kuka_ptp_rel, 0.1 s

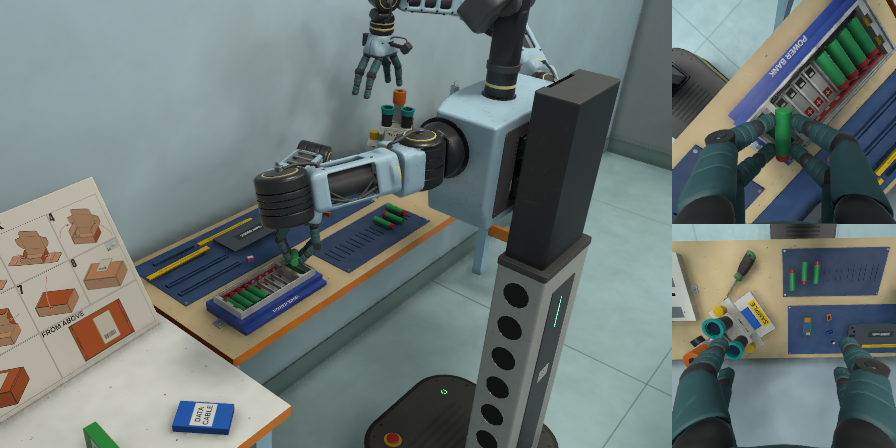R joints 125 35 -103 94 -61 96 147, 456 -131 317, 0 0 -100, 0 100 0, 112, tips 19 -66 131, 19 66 131, -19 66 131, -19 -66 131. L joints 87 77 -104 137 -110 92 107, 325 303 69, 0 25 -97, 72 68 17, 12, tips 19 13 131, 19 -15 131, -19 -15 131, -19 13 131. Torso joints 635. Base. Camera -564 1216 901, 56 -66 -51, -75 -66 3

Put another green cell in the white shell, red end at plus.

L: PTP_REL {A1 -0.70, A2 2.26, A3 0.48, A4 -1.00, A5 -1.19, A6 -0.10, A7 6.44}
L: GRIP(0.0)
